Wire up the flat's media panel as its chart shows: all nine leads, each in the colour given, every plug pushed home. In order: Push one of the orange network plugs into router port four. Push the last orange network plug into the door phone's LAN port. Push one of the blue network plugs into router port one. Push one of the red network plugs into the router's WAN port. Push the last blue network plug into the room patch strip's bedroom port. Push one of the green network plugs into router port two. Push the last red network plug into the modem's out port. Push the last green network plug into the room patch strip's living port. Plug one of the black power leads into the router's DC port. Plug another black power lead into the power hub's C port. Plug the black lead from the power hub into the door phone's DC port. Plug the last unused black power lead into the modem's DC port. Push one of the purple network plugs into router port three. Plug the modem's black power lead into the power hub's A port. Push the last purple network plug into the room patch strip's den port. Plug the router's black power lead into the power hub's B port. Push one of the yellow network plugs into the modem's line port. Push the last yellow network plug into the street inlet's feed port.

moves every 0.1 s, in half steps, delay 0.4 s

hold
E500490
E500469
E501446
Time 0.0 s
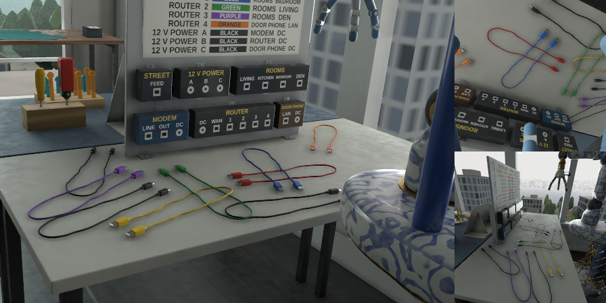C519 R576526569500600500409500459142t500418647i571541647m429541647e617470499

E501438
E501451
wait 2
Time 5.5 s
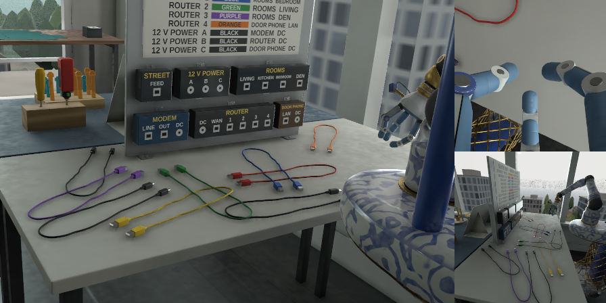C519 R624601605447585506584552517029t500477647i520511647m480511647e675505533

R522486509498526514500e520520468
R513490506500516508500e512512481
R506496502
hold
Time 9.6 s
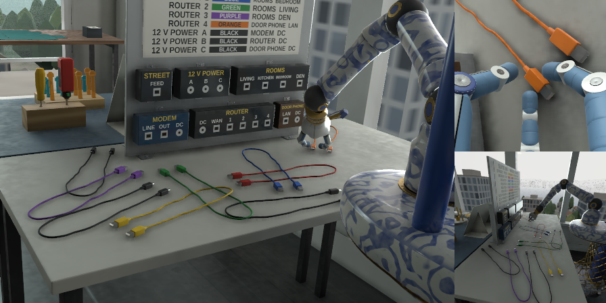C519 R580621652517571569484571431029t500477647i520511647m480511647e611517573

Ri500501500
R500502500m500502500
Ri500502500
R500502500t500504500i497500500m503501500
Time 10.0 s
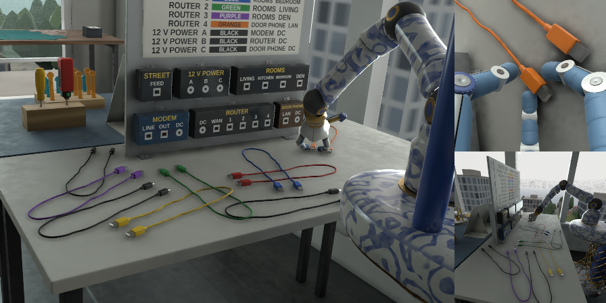C519 R579624652517571569484571431029t500477647i520510647m480510646e610519574

R500504500t500506499i495499500m504499500
R500506500500502500500
Rt500505500i496499501m504499501
R500504500t500504501i496499501m504500501
R500504500t500504500i496499500m504500500
Rt500505500i499501500m501502500
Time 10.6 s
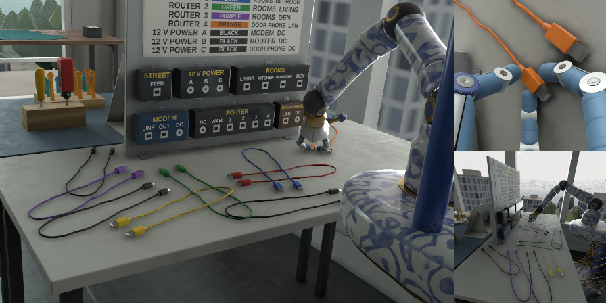C519 R579624652517570569484571431022t500482646i517508646m483508646e610519574

R499504502t500506500m500502500
Rt500505500
Rt500501500i498501500
R500502500t500504498i492498497m506498498
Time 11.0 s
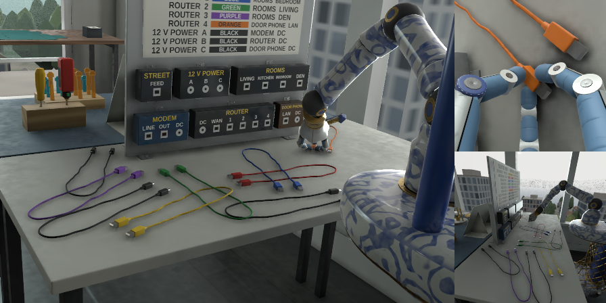C519 R579624652517570569483571432013t500487647i514506647m486506646e610520574

R497490495498502499500t500508495i487494493m512495494
R493474488498508499500t500511493i483492491m516493491
R487470473500524500500t500509495m516493491
R480480461500540500500t500506496
R476490460500548500500t500506497i484494491
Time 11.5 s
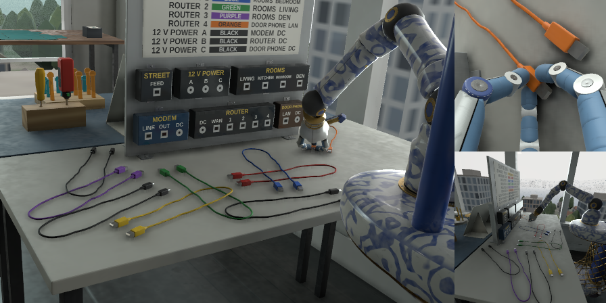C519 R579624652517570569483571432011t500491647i514506647m486506646e610520574

R478496460500548500500
R479500458499548498500
R477502458499546498500i484495491m516494491
R477508456499538498500t500505497
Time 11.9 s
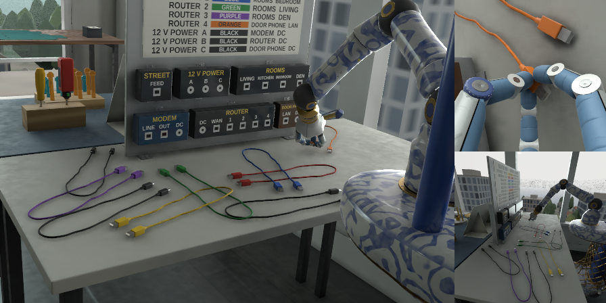C519 R577619647529571565471571435006t500495644i513505646m487505645e605517572

R481512459500528500500m517495491
R488518476500516500500
R495522490i483495491e494522507
hold
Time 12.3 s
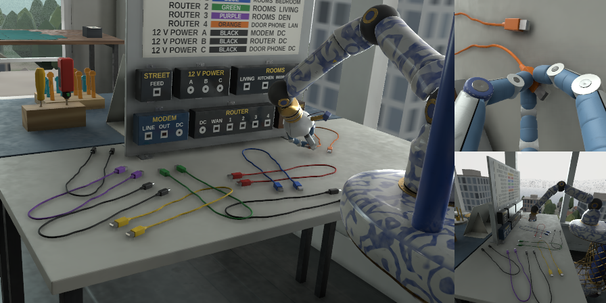C519 R572619637549571551451571449006t500495644i513505646m487505645e594522572

R502504501
Ri483496491
Rm517495491
Rt500504498
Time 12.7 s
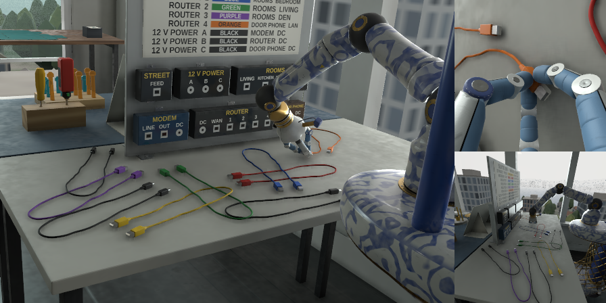C519 R569623631556571544444571456006t500494644i512505646m487506645e590527573

R500502500m517496491
R500506500i483496491
R500506500
R500506500
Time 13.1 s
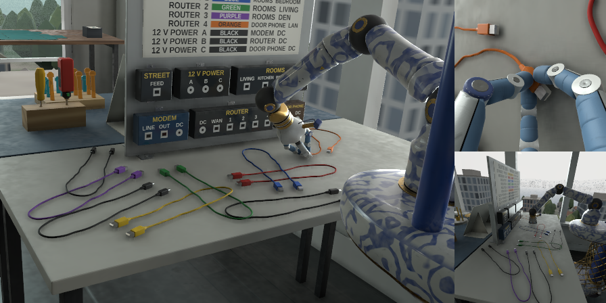C519 R570623631556571544444571456006t500495644i512505646m487506645e590528573

R500508500
R500498500
Rm518496491
hold
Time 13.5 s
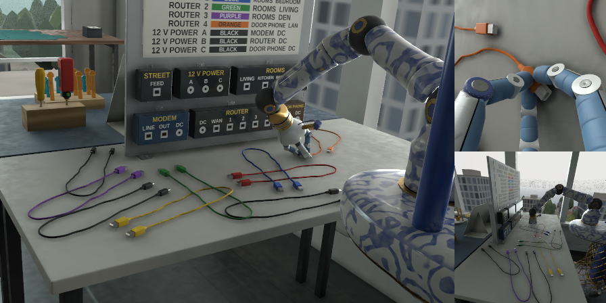C519 R570624631556571544444571456006t500494644i512505646m487506645e590528573

Rt500503499
hold
hold
Rt500502499i489497495m511497495
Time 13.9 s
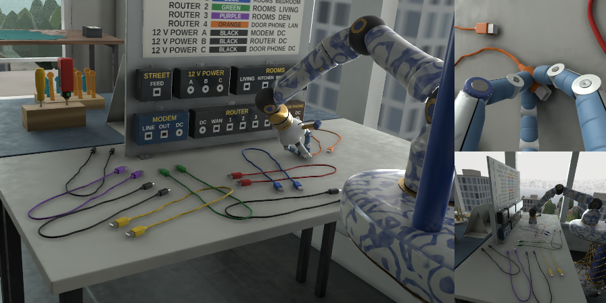C519 R570624631556571544445571456006t500494644i512505646m487506645e590528573

Rt500501500i497499499m503499499
Rt500499500i501500500m499500500
Rt500498500i501501500m499501500
Rt500497500i501501500m499501500
Rt500497500i501501499m498501499
Rt500490501i505504500m494504500
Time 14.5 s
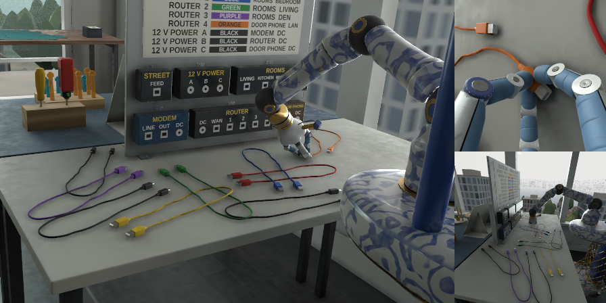C519 R570624631556571544444571456007t500494645i513506646m487506646e590528573

Rt500488501i506505500m493505500
Rt500489501m495504501
Rt500494501m496504501
R500500500i502503501m497504502
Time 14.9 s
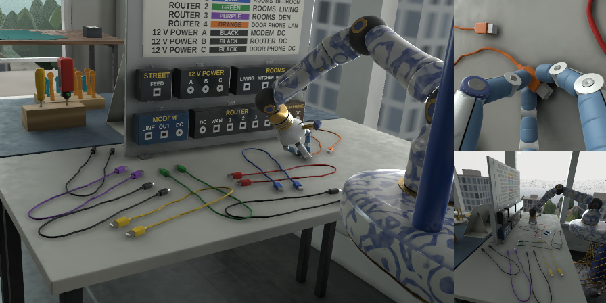C519 R570624631556571544444571456012t500491645i515506647m485507646e590528573

R500498500i502504501m497505502
R500498500t500499500m497505502
R500496500m497505501
R500494500m497505501
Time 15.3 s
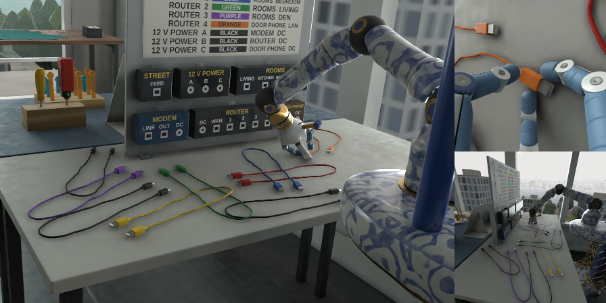C519 R570624631556571544444571456027t500479646i520510646m480509645e590528573

R500490500i500501500
R500488500i499499500m498503501
R502492501i499498500m501498500
Rm503496499
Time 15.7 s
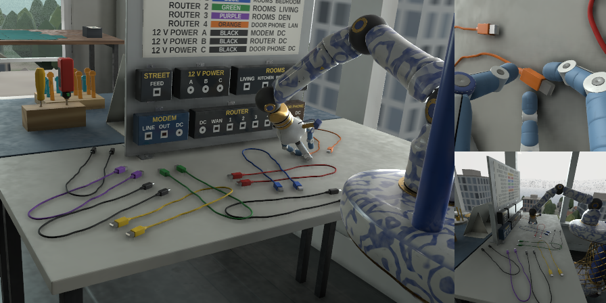C519 R570623631556571544444571456031t500477646i521512647m479512647e590528573

R500498500m504496499
hold
hold
R501480498500496500500
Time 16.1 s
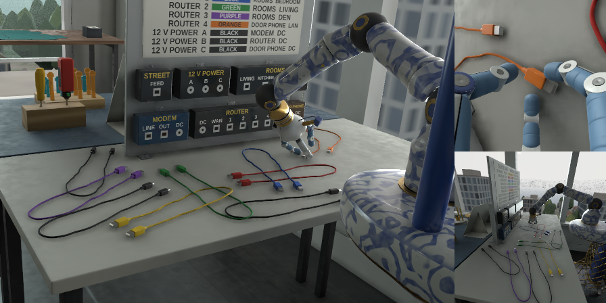C519 R570621631556571544444571456034t500477646i521512647m476515647e590526573

R502460494500488500500
R501456488499470502500
R503464482499452502500
R506470479498446501500
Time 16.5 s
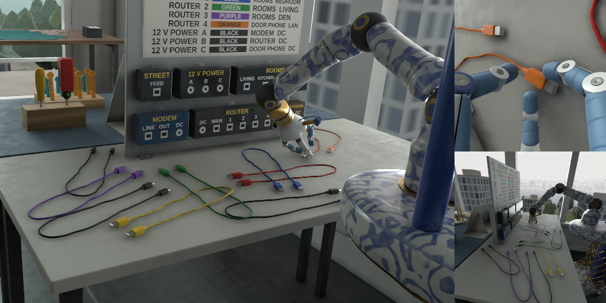C519 R570621631556571544444571456030t500477646i520511647m480512646e590526573

R506476479498446501500
R504482478498446501500e552446473
R505486476498446501500
R504488478498446501500
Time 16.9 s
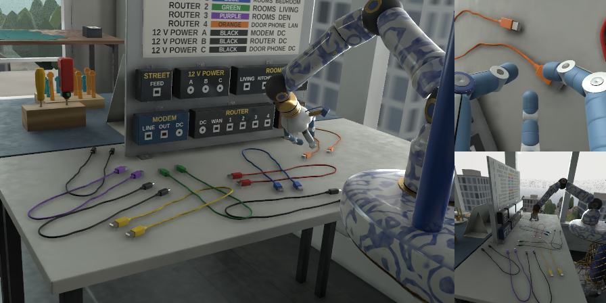C519 R570613629544571555455570445030t500477646i520511647m480512646e596513569

R504488478498444501500
R506490481498444501500
R506492481498446501500
R506492481498446501500
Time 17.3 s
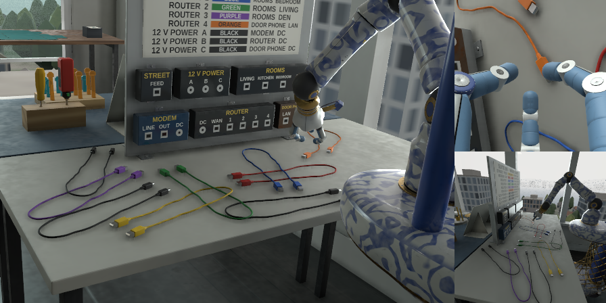C519 R570609624518572567482569430030t500477646i520511647m480512646e607501562

R505492483498444501500
R504492485498444501500
R504492485498444499500
R504492485500444500500
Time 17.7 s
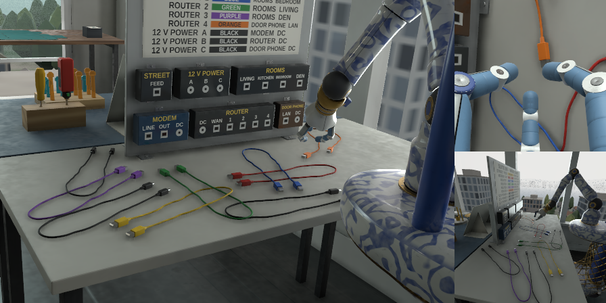C519 R570607619489574567513568428030t500477646i520511647m480512646e618494556

R504494487499444502500
R503494488498444501500
R503494488498446499500
R504494487500446500500
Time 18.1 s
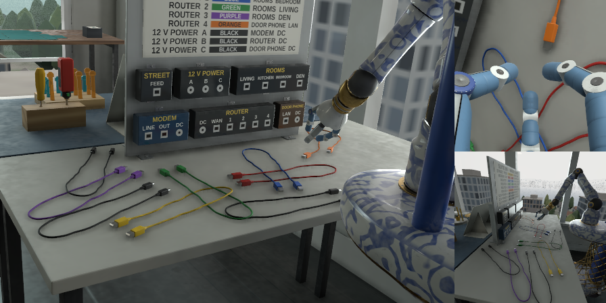C519 R571606614464575555543566438030t500477646i520511647m480512646e633492553

R504494487499444502500
R504496487500444500500
R502496486500446500500
R500496485498446499500
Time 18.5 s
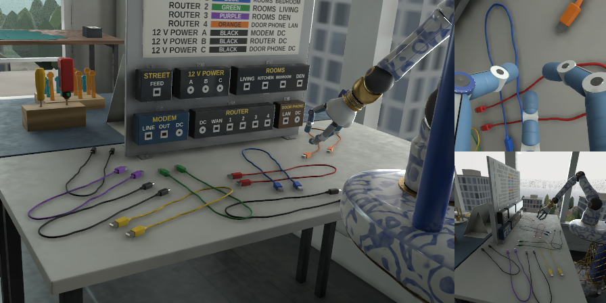C519 R571605609446577534566564460030t500477646i520511647m480512646e649498552

R501496484499444498500
R499496483501446498500
R499496481500446500500
R500496479501444498500
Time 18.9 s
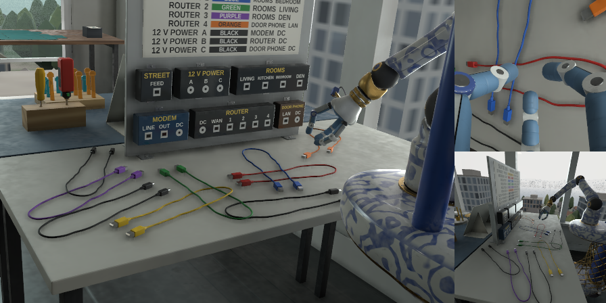C519 R572604604437577508577563491030t500477646i520511647m480512646e658506554

R500498477501444498500e481528530
R499498475501446498500e480526527
R500496473501448498500e474520526
R498496470501452498500e473514521
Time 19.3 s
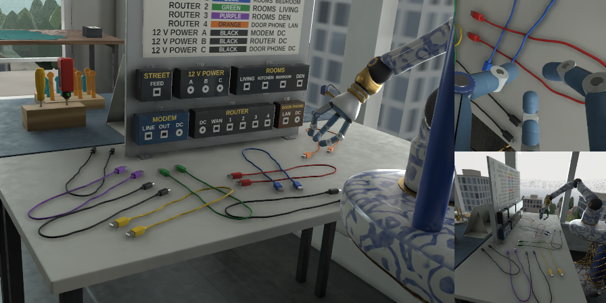C519 R572603599441578482575562524030t500477646i520511647m480512646e658513559

R500496473501460498500e477508516
R501496475501474498500
R500496477500484500500
R500496485
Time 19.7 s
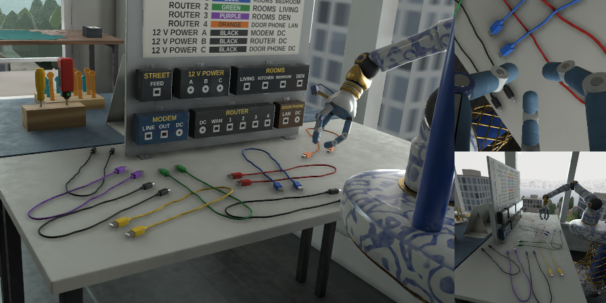C519 R573602593454579460559561553030t500477646i520511647m480512646e654518565

hold
hold
B500499500
B503492500
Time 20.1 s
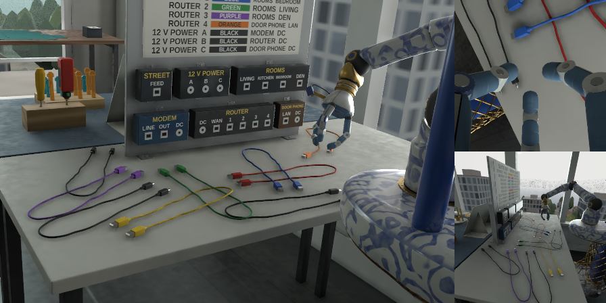C519 R574602587465580451546560565030t500477646i520511647m480512646e651518566

B509480500
R503502503500500500500 B515468500
B519458500
B521452500
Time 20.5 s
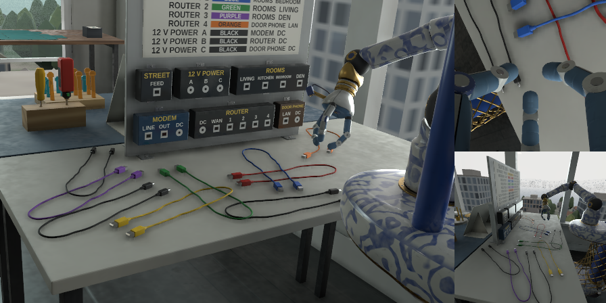C519 R574601586465580451546560565030t500477646i520511647m480512646e651518566

B521450500
B520453500
B517461500
B512473500
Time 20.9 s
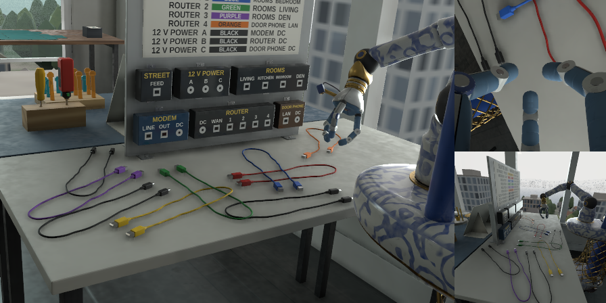C519 R585601599465580451546560566030t500477646i520511647m480512646e660518577

B506486500
hold
hold
hold
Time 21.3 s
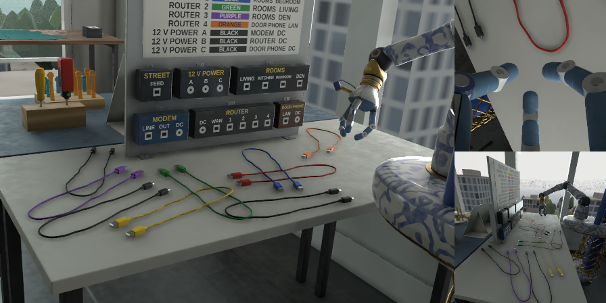C519 R599602615465580451546560565030t500477646i520511647m480512646e675518594

hold
hold
R481502515
R459506534
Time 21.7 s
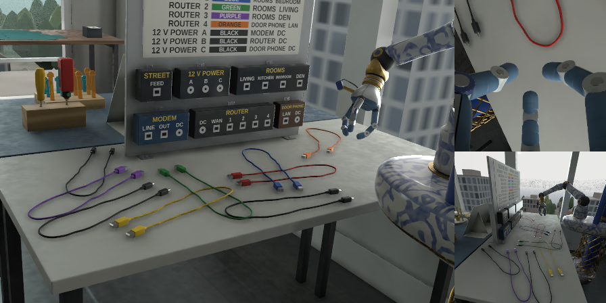C519 R601601616465580451546560565030t500477646i520511647m480512646e678518596

R437510552
R422514567e422548546
R413522570e410560545
R415532565e406564537
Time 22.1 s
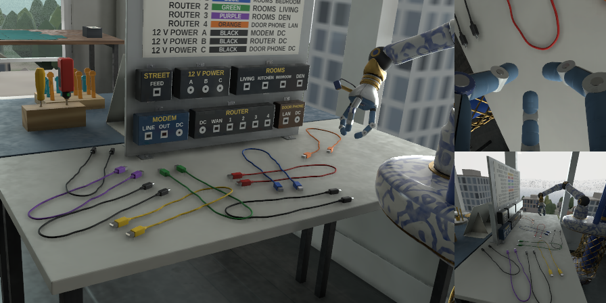C519 R598602619465580451546560565030t500477646i520511647m480512646e676519598

R430544546
R448554529502502501500
R466546517
R479534508
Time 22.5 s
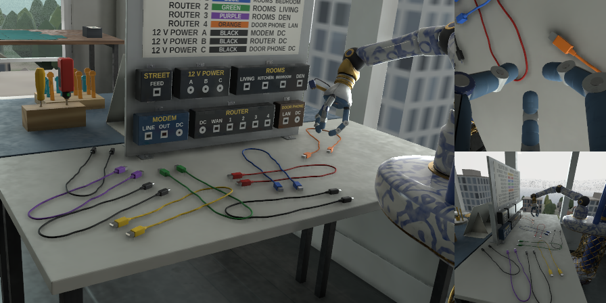C519 R581606633466580450545561565030t500477646i520511647m480512646e659529607

R491518502
hold
R500500500
hold
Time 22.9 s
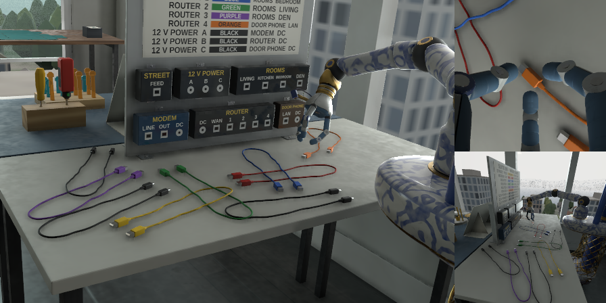C519 R570616639465580450546561565030t500477646i520511647m480512646e644541611

hold
R507500496
R515502492
R523506486498502499500
R526510483498504499500
